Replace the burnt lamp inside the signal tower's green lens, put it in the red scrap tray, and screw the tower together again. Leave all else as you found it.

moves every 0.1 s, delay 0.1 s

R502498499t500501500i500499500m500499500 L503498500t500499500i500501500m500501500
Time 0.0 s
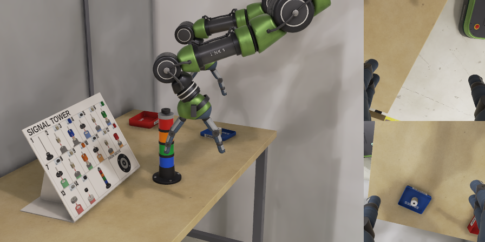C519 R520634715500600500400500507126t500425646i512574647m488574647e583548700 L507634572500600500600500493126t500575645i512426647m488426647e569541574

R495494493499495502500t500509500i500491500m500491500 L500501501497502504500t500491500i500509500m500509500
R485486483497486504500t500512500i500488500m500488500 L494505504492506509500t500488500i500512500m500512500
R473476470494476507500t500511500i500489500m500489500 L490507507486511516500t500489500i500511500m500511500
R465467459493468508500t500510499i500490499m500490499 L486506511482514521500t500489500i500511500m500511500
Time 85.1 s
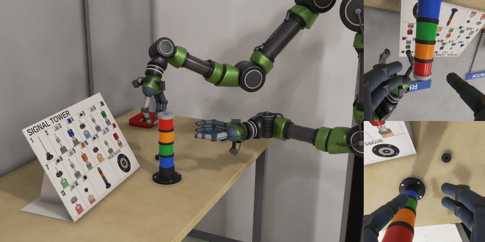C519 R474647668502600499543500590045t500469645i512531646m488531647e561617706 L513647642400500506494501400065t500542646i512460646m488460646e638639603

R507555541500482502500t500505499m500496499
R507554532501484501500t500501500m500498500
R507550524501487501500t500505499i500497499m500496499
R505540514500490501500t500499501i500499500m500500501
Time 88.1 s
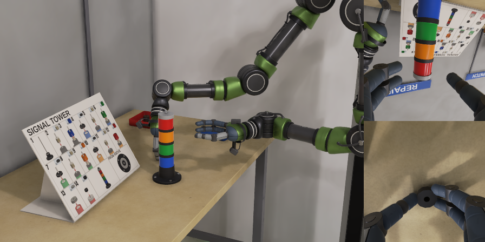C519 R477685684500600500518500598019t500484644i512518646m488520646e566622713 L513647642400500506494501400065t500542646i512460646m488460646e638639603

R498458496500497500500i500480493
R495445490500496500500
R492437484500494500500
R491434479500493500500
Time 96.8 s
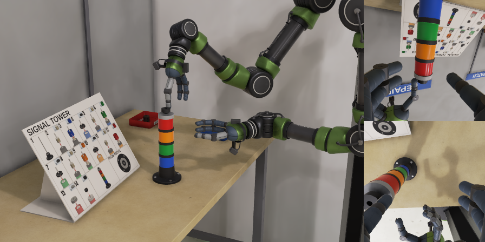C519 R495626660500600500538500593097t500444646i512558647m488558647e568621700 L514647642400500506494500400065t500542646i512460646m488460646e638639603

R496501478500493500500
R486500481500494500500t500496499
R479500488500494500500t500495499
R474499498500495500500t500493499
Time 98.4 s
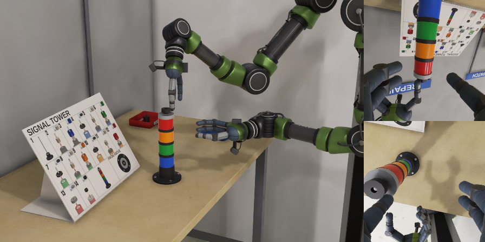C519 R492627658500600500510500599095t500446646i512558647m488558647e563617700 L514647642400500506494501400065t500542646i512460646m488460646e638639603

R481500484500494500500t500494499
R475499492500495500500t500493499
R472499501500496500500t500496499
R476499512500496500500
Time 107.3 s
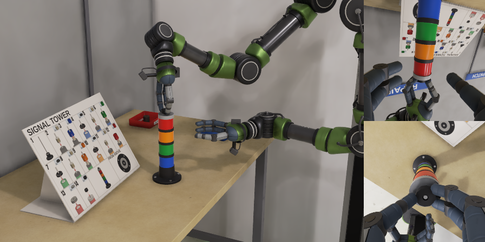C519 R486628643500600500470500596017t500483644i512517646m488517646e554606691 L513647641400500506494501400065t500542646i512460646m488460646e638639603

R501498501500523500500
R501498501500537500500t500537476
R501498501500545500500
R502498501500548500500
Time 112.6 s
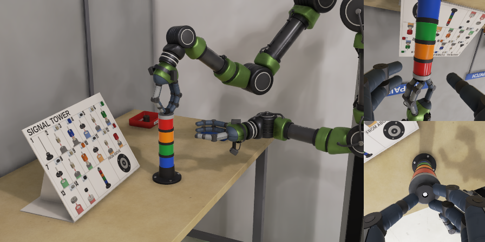C519 R486628642501600500572499569013t500484643i512520646m488507642e564615690 L514647641400500506494501400065t500542646i512460646m488460646e638639603

Rt500536477i500464480m500484492
hold
Rt500520491i500480493m500492497
Rt500501500i500499500m500500499
Rt500499500i500501500m500502500
R499499505t500498500i500502500m500503500
Rt500497499i500503499m500505500
Rt500492500i500507499m500515502
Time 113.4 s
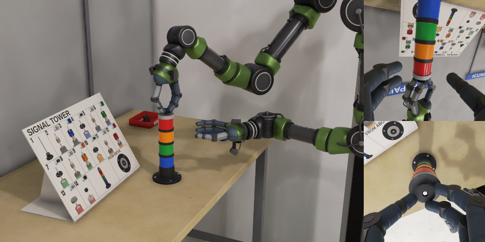C519 R486627642501600500573500568017t500481644i512522647m488507642e565615690 L514647641400500506494501400065t500542646i512460646m488460646e638639603

Rt500484501i500512500m500527504
Rt500488502i500509501m500532505
Rm500525503
Rm500506501
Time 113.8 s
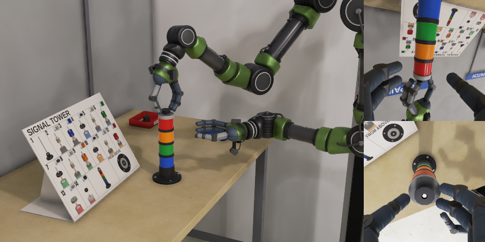C519 R485627643500600500573500568051t500467645i512533647m488537646e564615690 L513647642400500506494501400065t500542646i512460646m488460646e637639603

R502494500500498500500t500499500m500497500
R502485500500495500500m500494500
R502471501500492500500
R503457502500488500500
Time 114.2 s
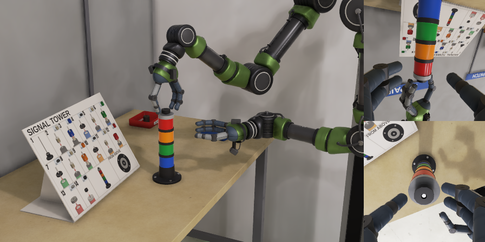C519 R486625643500600500571500570051t500466645i512533647m488534646e563614690 L514647642400500506494501400065t500542646i512460646m488460646e638639603

R509449505500486500500
R517447509500485500500
R526453514500486500500
R534462519500487500500
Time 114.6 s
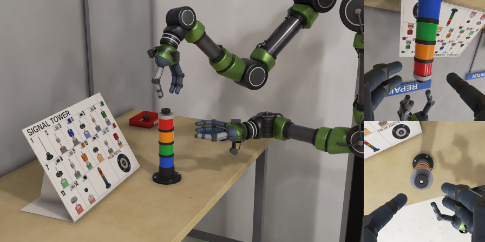C519 R489609645500600500559500581050t500466645i512533647m488533646e558609689 L513647642400500506494501400065t500542646i512460646m488460646e638639603

R535474520500490500500
R530484517500493499500
R521492512
R511496506501498499500
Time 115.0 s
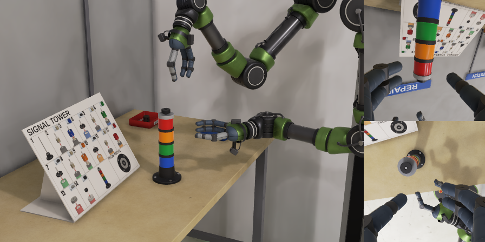C519 R499600651499600500550501587050t500466645i512533647m488533646e559610690 L514647642400500506494501400065t500542646i512460646m488460646e638639603

hold
hold
hold
hold
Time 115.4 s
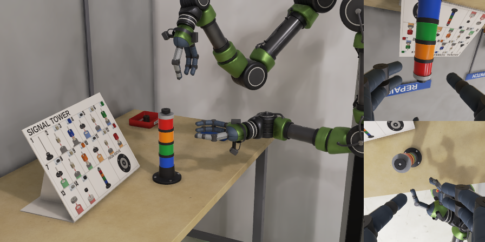C519 R501600652500600501549500587050t500466645i512533647m488533646e559610690 L513647642400500506494501400065t500542646i512460646m488460646e638639603

hold
hold
hold
hold
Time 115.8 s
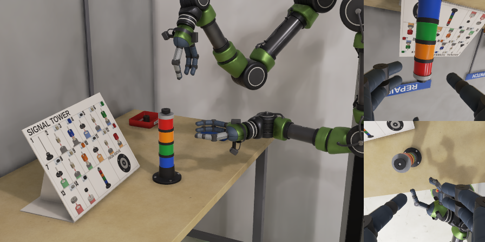C519 R501600652500600501549499587050t500466645i512533647m488533646e559610690 L513647642400500506494501400065t500542646i512460646m488460646e638639603

hold
hold
hold
hold
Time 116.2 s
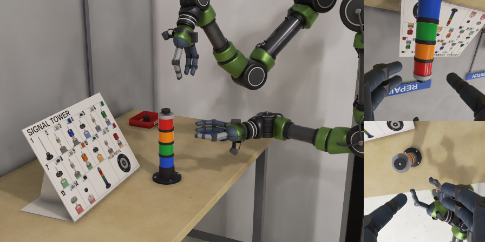C519 R501600652500600501549499587050t500466645i512533647m488533646e559610690 L513647642400500506494501400065t500542646i512460646m488460646e638639603

done
